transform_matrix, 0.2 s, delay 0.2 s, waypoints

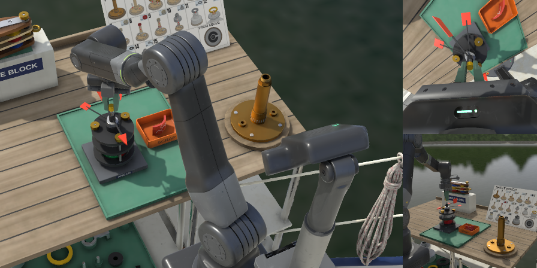R 576 88 238, 0 0 -100, -53 -85 0, 15. Base. Camera -602 515 1580, 56 -34 -76, -46 -89 6
matrix: 0.851 -0.526 0.002 0.576 -0.526 -0.851 -0.003 0.088 0.003 0.001 -1.000 0.238; gripper: 0.015
base: 0.000 0.000 0.000

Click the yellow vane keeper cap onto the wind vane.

matrix: 0.995 -0.096 0.001 0.576 -0.096 -0.995 0.002 0.088 0.000 -0.002 -1.000 0.227; gripper: 0.000
base: 0.000 0.000 0.001
